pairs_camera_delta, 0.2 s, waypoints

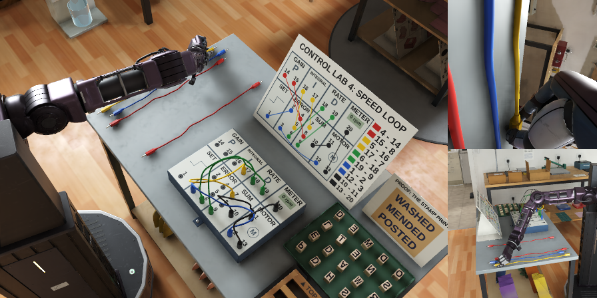R -54 -345 1589, 62 -14 77, -66 -62 43, 2, tips 13 28 104, 13 49 106, 5 37 58, -8 34 52, -17 33 47. Base. Camera 1170, 1 -53 -85

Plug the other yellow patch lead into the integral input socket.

position x=+0 y=+1 z=+1 rotation rx=-0.2 ry=-0.1 rz=+0.1 grip=-2 thumb thumb_x=+1 thumb_y=+13 thumb_z=-4 index index_x=+2 index_y=-15 index_z=-6 middle middle_x=+0 middle_y=+0 middle_z=-2 ring ring_x=+0 ring_y=+0 ring_z=-2 little little_x=+0 little_y=+0 little_z=-2
